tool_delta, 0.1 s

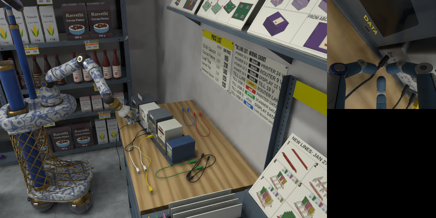R -212 893 1555, 60 76 23, 66 -32 -68, 20, tips 0 -18 133, 16 9 133, -16 9 133. Base. Camera 1790, -1 46 89, 100 2 0

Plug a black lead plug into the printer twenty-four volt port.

R505504476503495500499t500500500i500500500m500500499
